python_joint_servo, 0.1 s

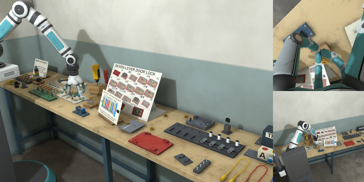R joints 60 40 106 0 34 -51, 321 -446 94, 0 1 -100, 99 -15 0, 10, tips 0 -13 133, 112 -37 129, 8 11 133, -8 11 133, -113 -36 129. Torso joints 748. Base. Camera -876 -1740 750, 77 53 -35, 55 -83 -5
arm.servo_j([1.044, 0.703, 1.845, 0.006, 0.598, -0.895])
arm.gripper.move(0.010)
arm.move_thumb(0.000, -0.013, 0.133)
arm.move_index(0.112, -0.037, 0.129)
arm.move_middle(0.008, 0.011, 0.133)
arm.move_ring(-0.008, 0.011, 0.133)
arm.move_little(-0.113, -0.036, 0.129)
torso.move(0.748)
base.move(0.000, 0.000, 0.000)

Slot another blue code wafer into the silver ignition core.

arm.servo_j([1.130, 0.749, 1.759, -0.001, 0.631, -0.965])
arm.move_middle(0.006, 0.011, 0.133)
arm.move_ring(-0.007, 0.011, 0.132)
